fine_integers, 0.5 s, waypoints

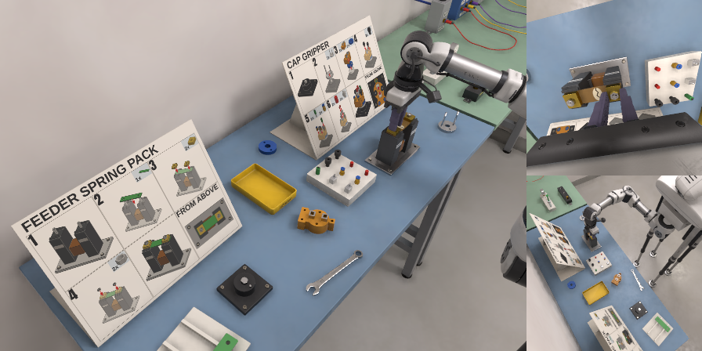R 675 -251 1020, 0 0 -100, -2 100 0, 20. Base. Camera 305 697 1736, 48 -53 -69, -74 -67 0
67480,-25115,101965,-324,31367,61,2021,0,0,0

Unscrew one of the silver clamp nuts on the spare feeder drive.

67493,-25124,101871,10876,29487,104,2021,1,2,1
